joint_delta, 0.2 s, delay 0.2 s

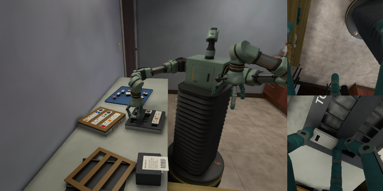R joints 81 30 -76 81 -144 124 65, 575 -188 78, 0 -3 -100, -52 86 -2, 29, tips 0 -48 148, 7 7 144, -5 7 145. L joints 117 58 -82 121 -114 139 -75, 356 280 295, 0 0 -100, 0 -100 0, 142, tips 0 82 147, 71 -41 147, -71 -41 147. Torso joints 323. Base. Camera 1161 496 658, -62 -65 -43, -72 70 -1

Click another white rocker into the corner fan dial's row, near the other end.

R474499503498493477511485t500521496i490490492m511489491 B500500500
